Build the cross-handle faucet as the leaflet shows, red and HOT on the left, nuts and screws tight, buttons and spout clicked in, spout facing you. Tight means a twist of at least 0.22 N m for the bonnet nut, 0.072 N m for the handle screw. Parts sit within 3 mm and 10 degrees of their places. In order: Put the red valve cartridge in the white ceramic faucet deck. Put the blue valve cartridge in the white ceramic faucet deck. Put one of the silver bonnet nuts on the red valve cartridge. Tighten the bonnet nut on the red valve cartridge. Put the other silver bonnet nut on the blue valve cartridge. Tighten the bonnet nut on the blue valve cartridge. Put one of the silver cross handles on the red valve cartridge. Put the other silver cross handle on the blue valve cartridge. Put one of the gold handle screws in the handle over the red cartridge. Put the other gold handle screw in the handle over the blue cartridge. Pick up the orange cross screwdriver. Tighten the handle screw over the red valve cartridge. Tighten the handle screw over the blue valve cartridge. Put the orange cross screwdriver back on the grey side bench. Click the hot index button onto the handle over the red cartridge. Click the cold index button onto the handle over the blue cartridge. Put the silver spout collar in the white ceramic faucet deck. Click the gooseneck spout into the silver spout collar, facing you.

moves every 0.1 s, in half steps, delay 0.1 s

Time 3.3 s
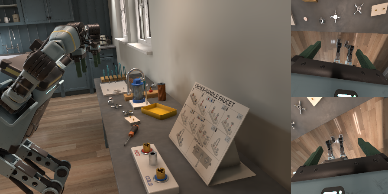C517 R416560571501600500503500400110e394535503 L421564656500600499503499400110e385536718

hold
R500496500e507504502 L500496500e510508499
R500484500e518508505 L499484499e526520498
R499468501e522500509 L499468499e533518494
R497456500e519490512 L500456500e524498491
R499450499499500499500e510476510 L499450501e509476492
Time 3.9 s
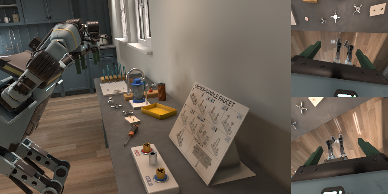C517 R416553572501600500503500400110e398535505 L421557656500600499503499400110e391538716

R499454499e500466506 L497454500501500499500e499464496
R499456501e494460503 L499456499e494458497
R500460500500500500500e493460501 L500458500e493458498
R500462500e494462500 L500460500e494462500
R500460500e494460500 L500460500e494460500
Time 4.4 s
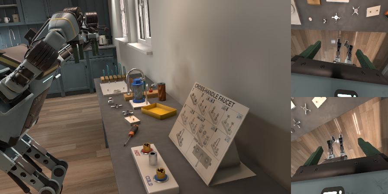C517 R415541571502600500503500400110e397524506 L421544656501600500503500400110e390527715

R500456500e493456501 L500458500499500499500e493458498
R500458500e493458501 L500458500e493458498
R500464500e494462500 L501464499500500500500e494460497
R503476500e494468497 L503476500e494464500
R504492499501500501500e499484499 L503492500500500503500e499482501
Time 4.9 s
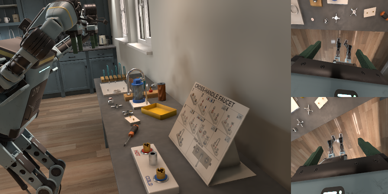C517 R416530571502600500503500400110e395513506 L421534656501600500503499400110e388516715

R504502499 L503502500
R503502500
hold
hold
hold
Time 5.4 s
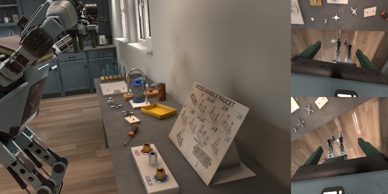C517 R416531571501600501503501400110e395513506 L421535656500600499503499400110e388516715

B501501501
B504505502
B509510504
R501500504499500501500 B513514506
B516518508
